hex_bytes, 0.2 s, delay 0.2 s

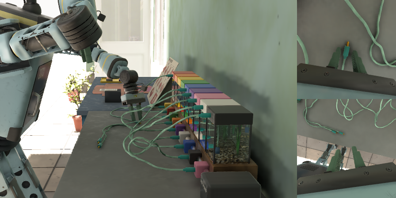R -219 121 1378, 18 98 11, 50 1 -87, 30. L -53 447 1826, 20 94 -27, -80 0 -60, 30. Base. Camera 1294, 0 19 98, 100 -1 0

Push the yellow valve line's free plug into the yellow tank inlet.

800800800800800800B9D7FD801803800800800B9A800800800
